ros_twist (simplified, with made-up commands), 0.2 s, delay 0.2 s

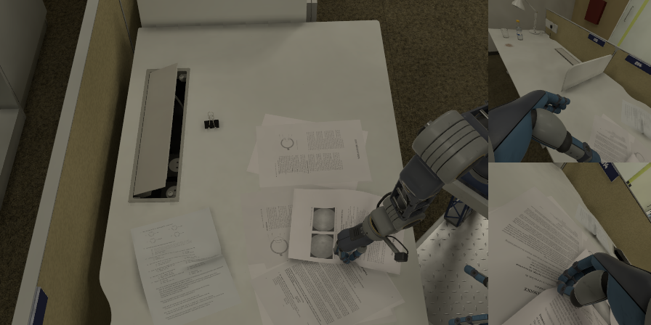R 568 -259 798, 0 0 -100, 75 -67 0, 0, tips 13 34 102, 20 44 104, 5 45 104, -9 36 47. L 627 20 1111, 16 -83 -53, -85 -38 35, 81, tips 13 10 103, 18 -89 104, 3 -89 105, -11 -90 102. Camera 1188 118 2193, -37 -45 -81, -71 70 -5

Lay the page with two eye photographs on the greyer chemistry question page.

right_twist: {linear: {x: 0.017, y: -0.019, z: 0.178}, angular: {x: 0.00, y: 0.00, z: 0.00}}
right_gripper: {position: 0.000}
right_thumb: {thumb_x: 0.000, thumb_y: 0.000, thumb_z: 0.000}
right_index: {index_x: 0.000, index_y: 0.000, index_z: 0.000}
right_middle: {middle_x: 0.000, middle_y: 0.000, middle_z: 0.000}
right_ring: {ring_x: 0.000, ring_y: 0.000, ring_z: 0.000}
left_twist: {linear: {x: 0.000, y: 0.000, z: 0.000}, angular: {x: 0.00, y: 0.00, z: 0.00}}
left_gripper: {position: 0.081}
left_thumb: {thumb_x: 0.000, thumb_y: 0.000, thumb_z: 0.000}
left_index: {index_x: 0.000, index_y: 0.000, index_z: 0.000}
left_middle: {middle_x: 0.000, middle_y: 0.000, middle_z: 0.000}
left_ring: {ring_x: 0.000, ring_y: 0.000, ring_z: 0.000}
